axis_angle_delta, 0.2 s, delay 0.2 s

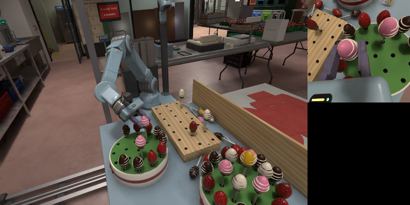R 649 -211 174, 70 51 -51, 60 -80 1, 34. Base. Camera 1153 -314 556, -83 26 -50, 34 94 -7

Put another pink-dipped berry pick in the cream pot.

position: 0.0 0.0 -1.1; gripper: 3.3
base: 0.0 0.0 0.0
